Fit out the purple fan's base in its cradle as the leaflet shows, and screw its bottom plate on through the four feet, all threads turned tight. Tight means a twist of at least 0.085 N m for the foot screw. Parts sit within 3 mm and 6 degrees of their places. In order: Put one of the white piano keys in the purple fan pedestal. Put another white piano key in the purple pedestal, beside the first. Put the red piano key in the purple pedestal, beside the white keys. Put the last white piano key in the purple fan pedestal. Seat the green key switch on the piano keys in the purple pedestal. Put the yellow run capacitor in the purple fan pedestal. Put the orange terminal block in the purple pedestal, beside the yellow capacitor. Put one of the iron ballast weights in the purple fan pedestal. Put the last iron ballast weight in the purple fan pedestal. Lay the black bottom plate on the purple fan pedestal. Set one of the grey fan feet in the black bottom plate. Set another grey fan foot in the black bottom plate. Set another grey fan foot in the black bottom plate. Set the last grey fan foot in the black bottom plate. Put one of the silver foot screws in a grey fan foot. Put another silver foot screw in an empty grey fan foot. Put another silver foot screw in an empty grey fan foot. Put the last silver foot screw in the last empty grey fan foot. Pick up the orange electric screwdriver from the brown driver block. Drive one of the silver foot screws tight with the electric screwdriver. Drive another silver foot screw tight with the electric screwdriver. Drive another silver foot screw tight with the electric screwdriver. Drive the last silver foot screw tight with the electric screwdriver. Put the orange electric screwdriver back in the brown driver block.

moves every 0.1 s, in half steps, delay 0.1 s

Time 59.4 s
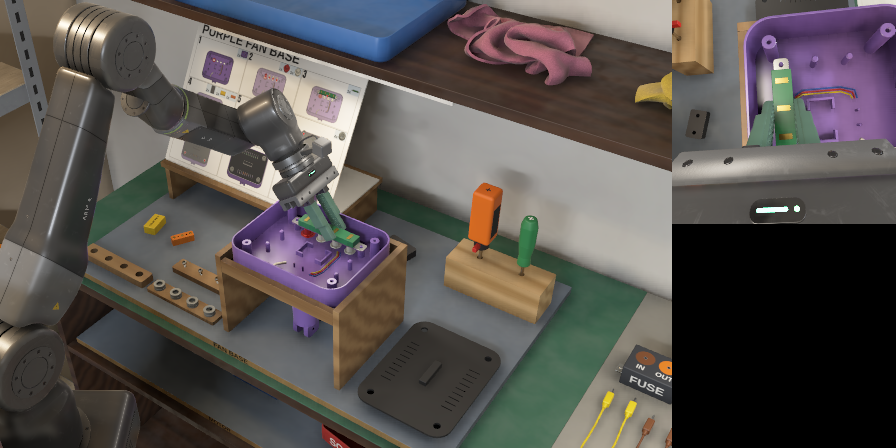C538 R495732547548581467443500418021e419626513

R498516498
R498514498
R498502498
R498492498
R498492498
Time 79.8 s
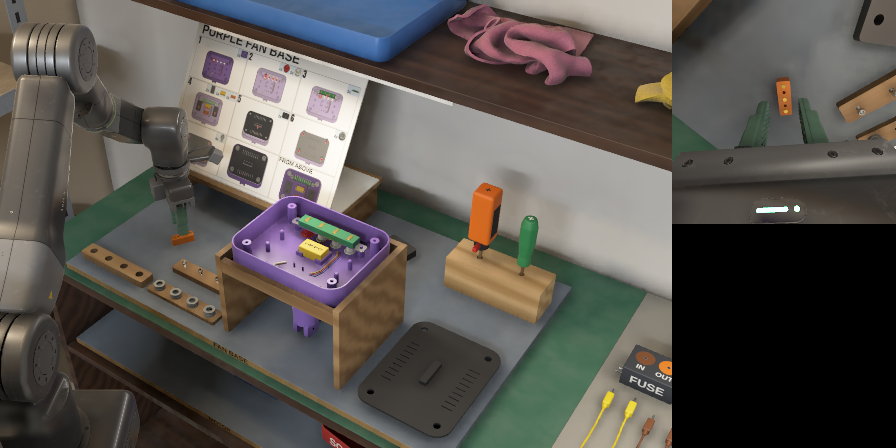C538 R416769601500600499542500409032e393644540

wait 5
R500498498
hold
hold
R500516498
R500532498
R500534498
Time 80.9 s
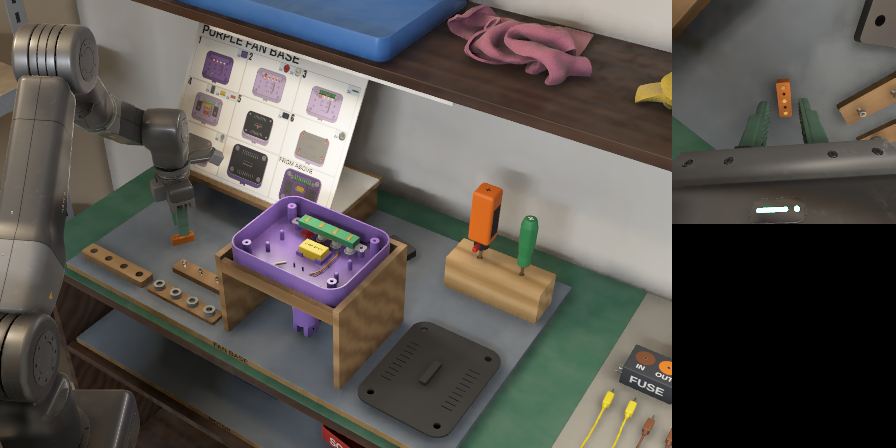C538 R416771601500600500541500409032e393645541

R500524498
R500512498
hold
hold
R498498498500500500475
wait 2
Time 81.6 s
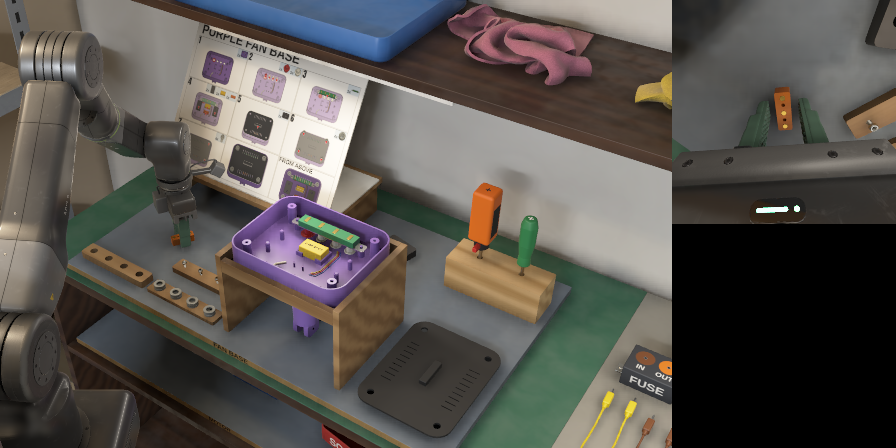C538 R416776600500600500541500409032e393648543

R500498498
hold
hold
R500496498
R502478496
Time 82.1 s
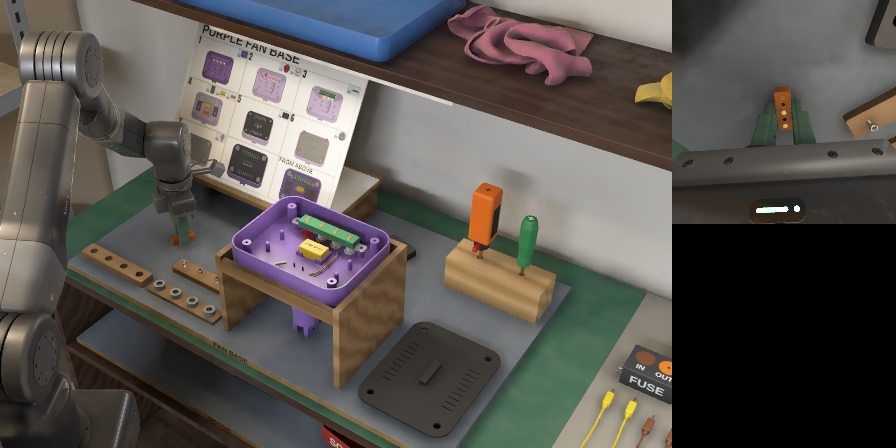C538 R416776600499600500541500409015e393648543

R507456493500504498500
R518436478500510498500
R532428461500514500500
R545424446500520500500
R550428440500524500500
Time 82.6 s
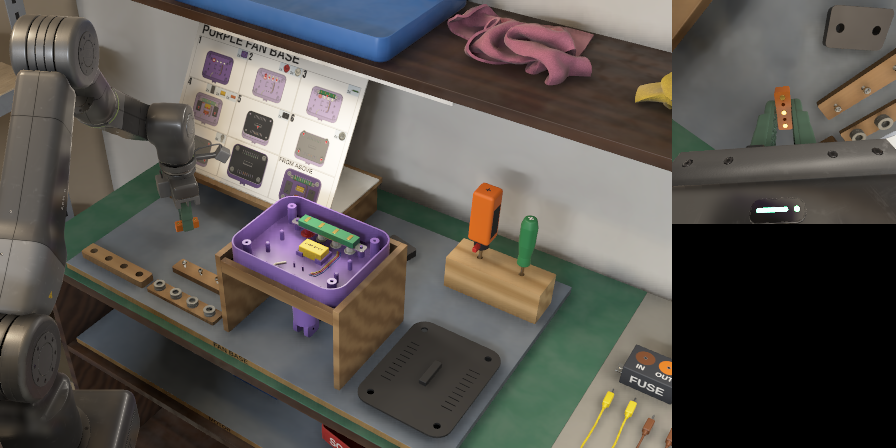C538 R421762595500600500534500406015e395639536

R552428436498526498500
R554428437498526498500
R554428437498528498500
R552428436498530498500
R552430436498530498500
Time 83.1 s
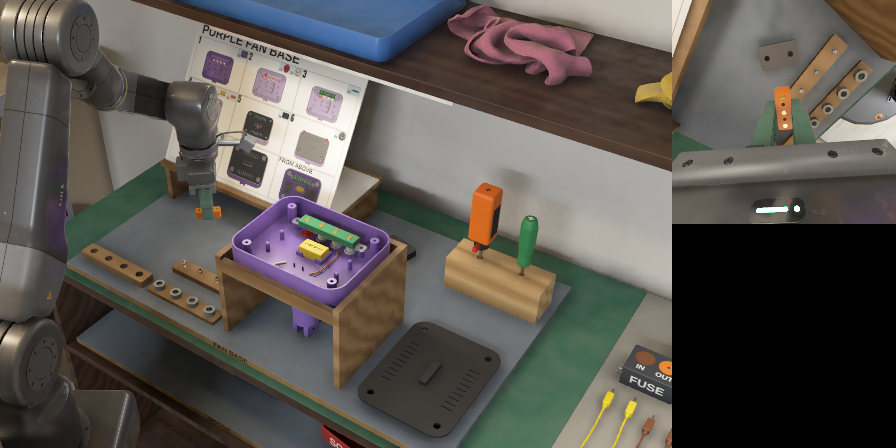C538 R436742578501600500508499400015e400624518

R554432435500530500500
R558436433500530500500
R561442429500532498500
R563452427500534498500
R565460426500534500500
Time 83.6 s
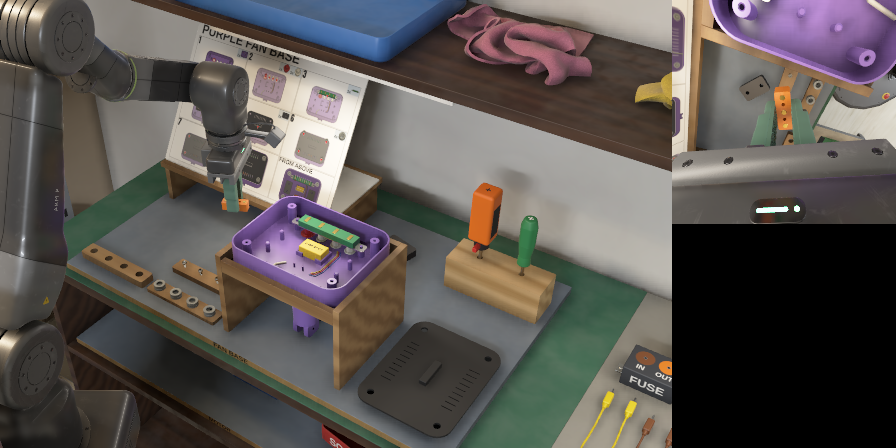C538 R452725559502600500479500402015e404614501

R567472424500532500500
R569482422500530500500
R571494422500528500500
R569502426500526500500
R556514441500522502500
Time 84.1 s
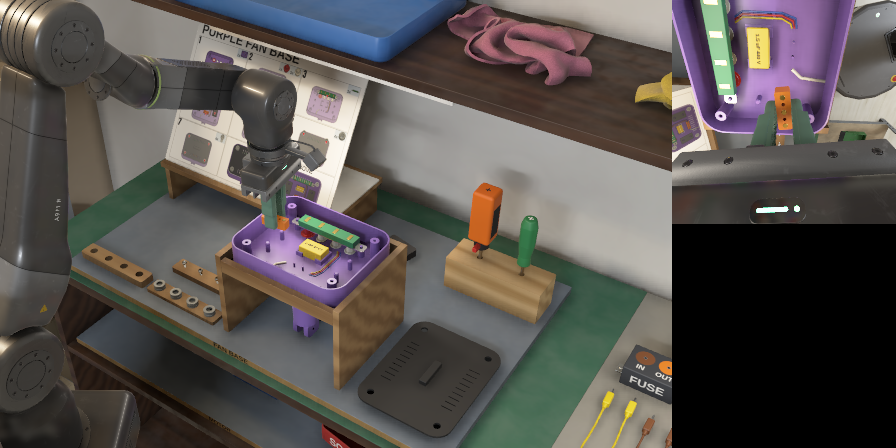C538 R471720539501600500451500413015e410611490

R538524457502516500500
R520536476500508500500
R505542490
R500542500
R498534500
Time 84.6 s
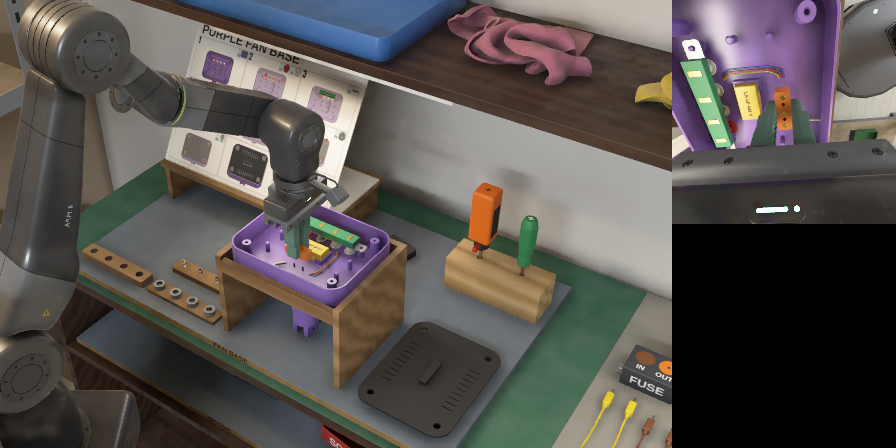C538 R479729531499600500443500418015e417614490

R496518498
hold
R498498500
hold
hold
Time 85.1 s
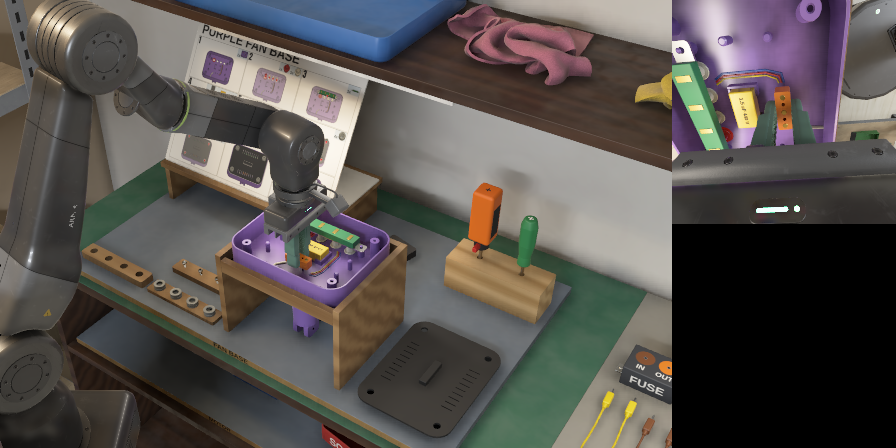C538 R479733531500600500443500418015e419615492

hold
hold
R496498500
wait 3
R498502498
R498504498502500498500
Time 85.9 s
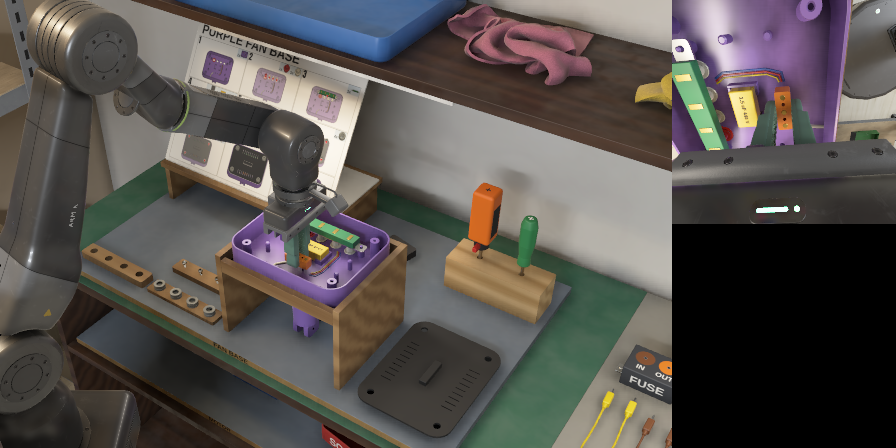C538 R479733531500600500443500418015e419615492

R498506500
R496508500
R496510498
R498510498
R498510498
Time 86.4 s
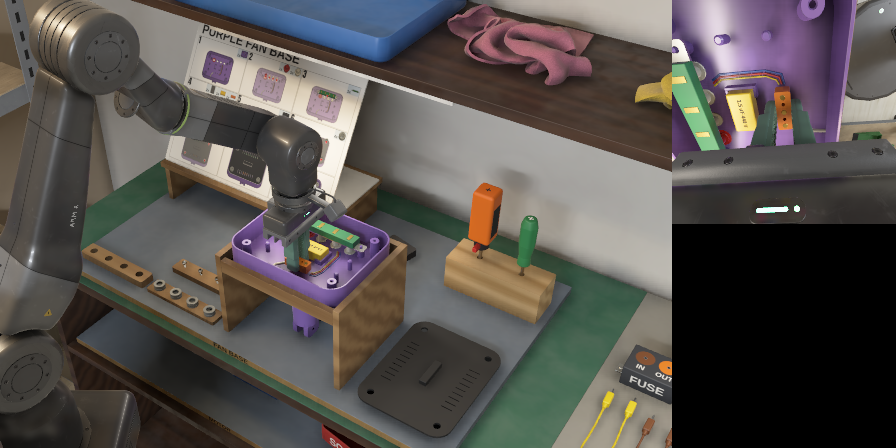C538 R479735531500600501443501418015e419615493

hold
hold
R498500500500500500523
hold
hold
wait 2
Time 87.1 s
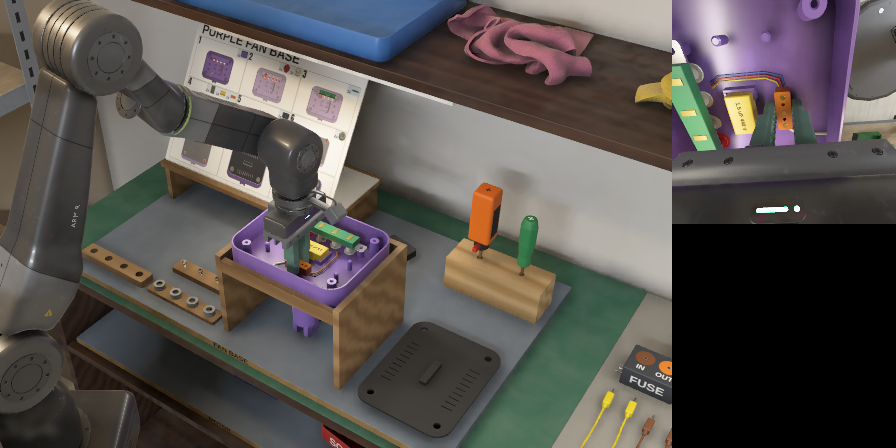C538 R479737531500600501443501418028e420616493

hold
R498496498
R498482498
R498462498
R496450498
R496450498
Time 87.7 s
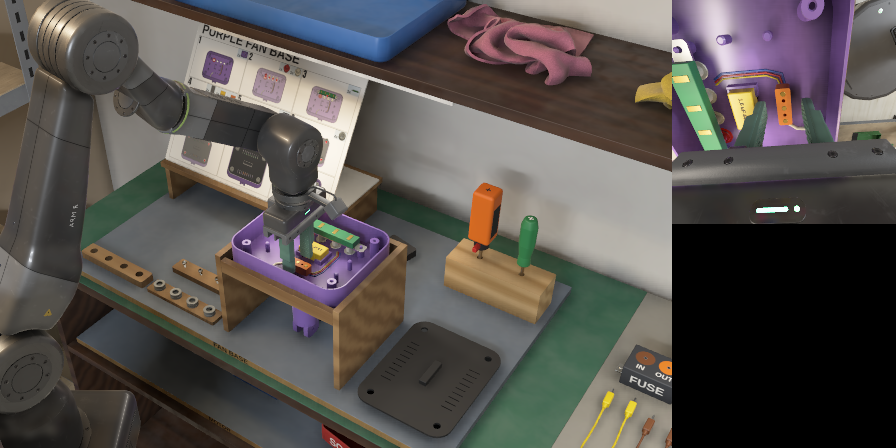C538 R479733531500600501443501418038e418615492

R498468500
R500488500
hold
hold
R489486507500504500516
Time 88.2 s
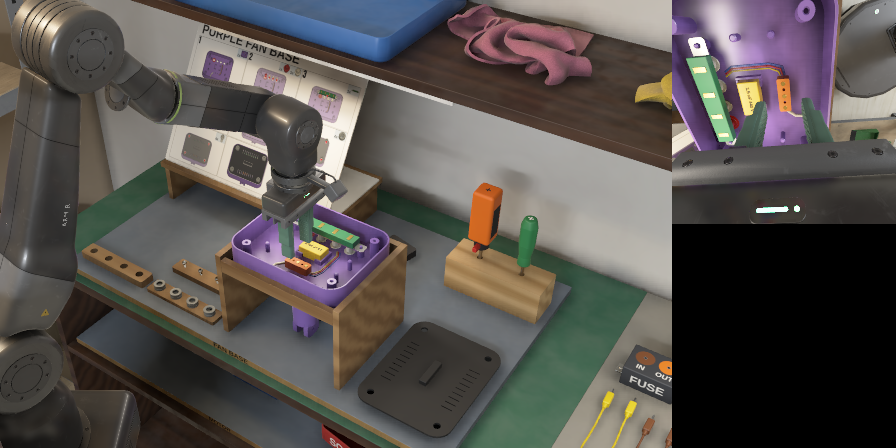C538 R479726531500600501443501418038e416613489

R478476520500508500500
R464478541500512500500
R453488558500518500500
R443494569500522498500
R439498575502526498500
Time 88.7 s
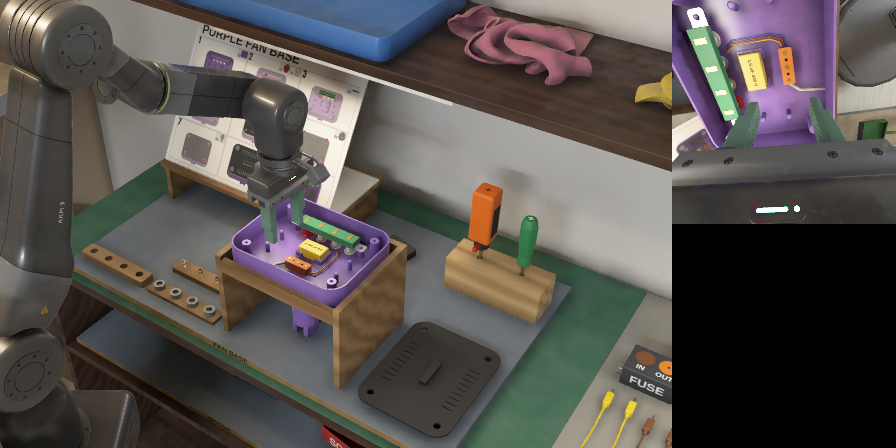C538 R472722539500600501435501424054e411612490

R437502577502528500500
R437510577502530500500
R443526573502530500500
R452546568502530500500
R462564559500530502500
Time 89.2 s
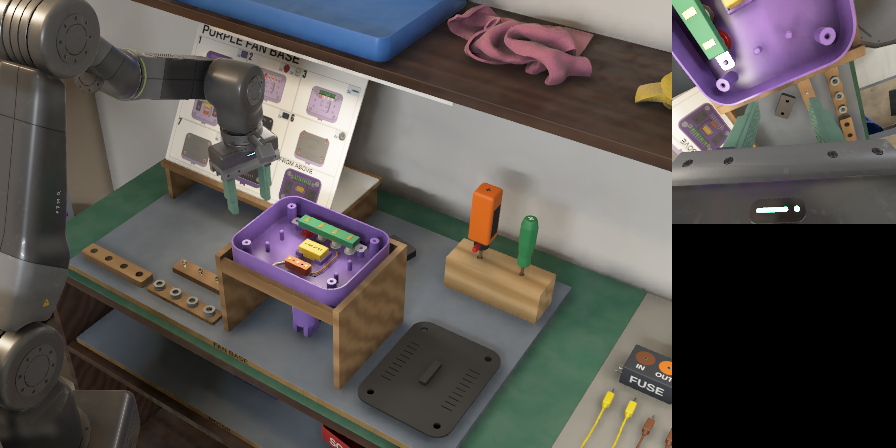C538 R456725560502600501418502444054e406614500

R469576551500528502500
R472582546500526502500
R474584542500524502500
R478586540502522502500
R481588536502520500500
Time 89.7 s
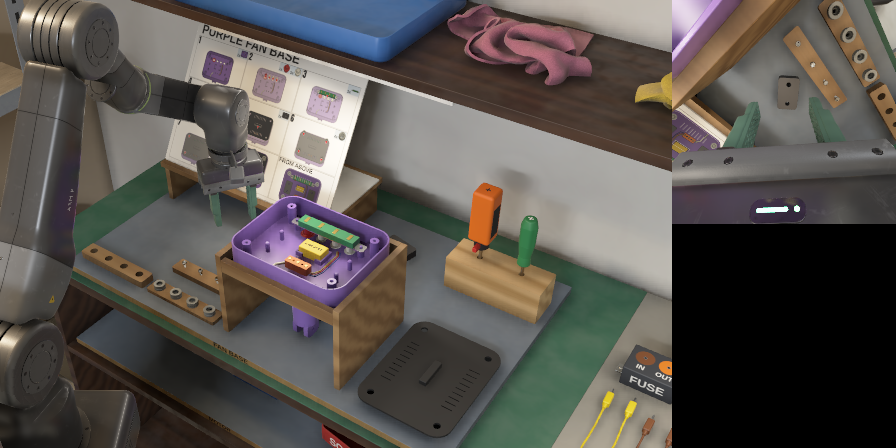C538 R447746575500600500406500467054e407626518

R484582527500516500500
R488572517500510502500
R495556508
R498538500
R498518498
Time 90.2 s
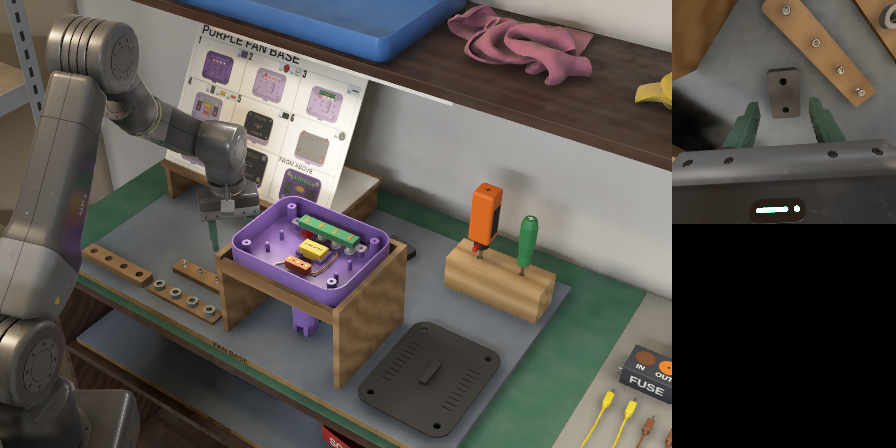C538 R444767582499600500402499479054e410638532

hold
hold
hold
R498514500500500498500
R496530500
R496532498
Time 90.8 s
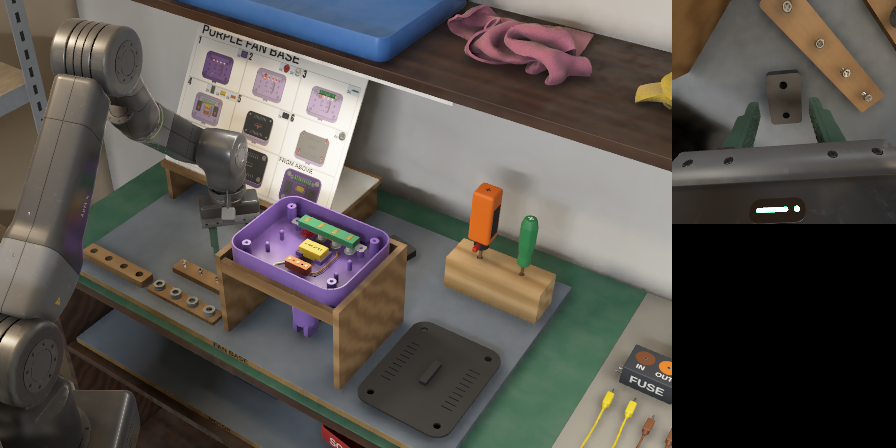C538 R444771582500600500402500479054e410641534

R498524498
R498512498
hold
hold
R500498498500500498474
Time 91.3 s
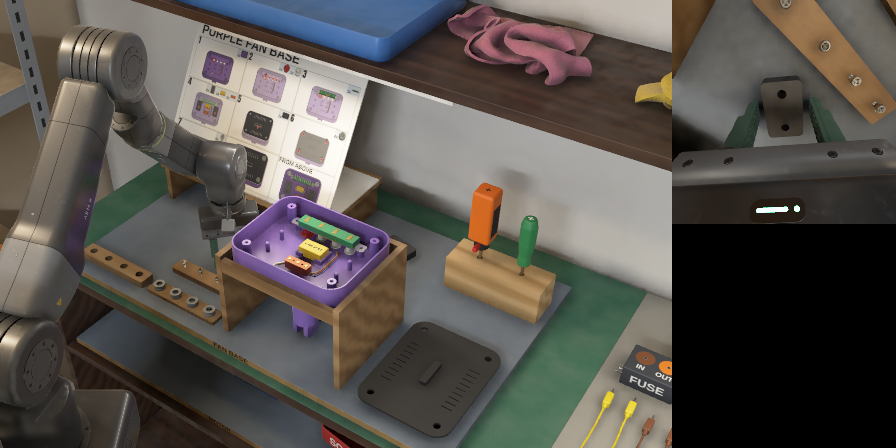C538 R444777582500600500402500479054e411644536

hold
hold
hold
hold
hold
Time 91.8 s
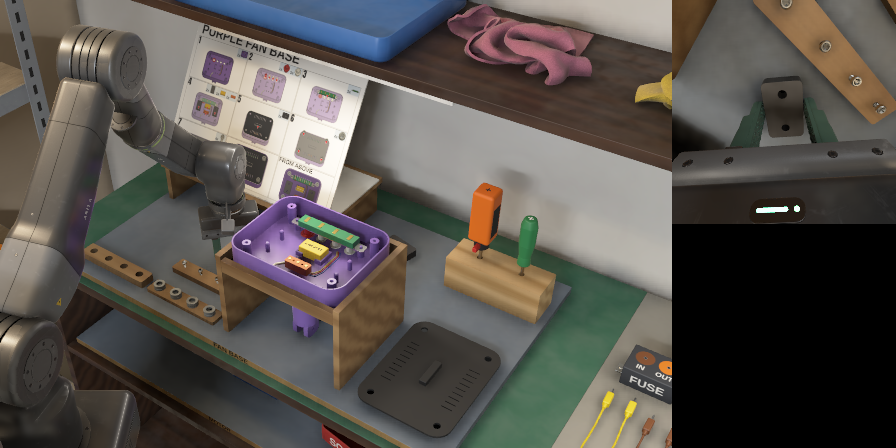C538 R444777582501600500402501479039e411644536

R498496498
R498478498
R498454498500502500500
R501426490500506500500
R506408482500512500500
R510398475500518500500
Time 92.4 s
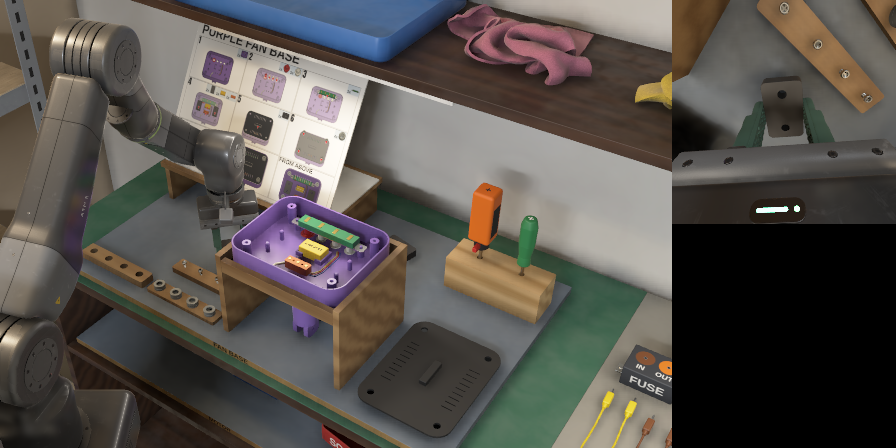C538 R444768581501600500402501481039e409638532

R513396469498524500500
R515396463498528498500
R520398462498530498500
R522402458498532500500
R526410456498534500500
